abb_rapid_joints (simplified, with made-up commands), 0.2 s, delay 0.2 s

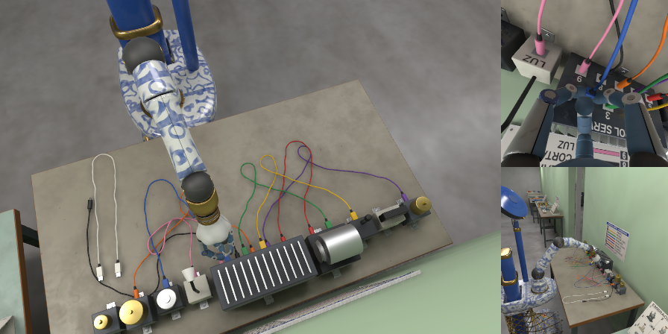R joints 1 29 6 88 -5 31 -78, 692 38 97, 54 3 -84, 6 100 8, 15, tips 0 -5 142, 5 20 138, 18 -10 95. Torso joints 403. Base. Camera 862 32 1086, -37 15 -92, 34 94 2
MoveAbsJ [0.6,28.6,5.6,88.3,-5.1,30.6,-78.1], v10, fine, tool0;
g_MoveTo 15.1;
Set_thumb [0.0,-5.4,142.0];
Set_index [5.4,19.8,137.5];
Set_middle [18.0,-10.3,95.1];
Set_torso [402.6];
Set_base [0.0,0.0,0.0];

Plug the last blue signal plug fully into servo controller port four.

MoveAbsJ [0.5,28.9,5.5,87.8,-5.1,30.5,-78.0], v20, fine, tool0;
g_MoveTo 30.7;
Set_thumb [0.0,-23.8,142.5];
Set_index [22.0,22.3,138.0];
Set_middle [17.4,-10.2,95.3];
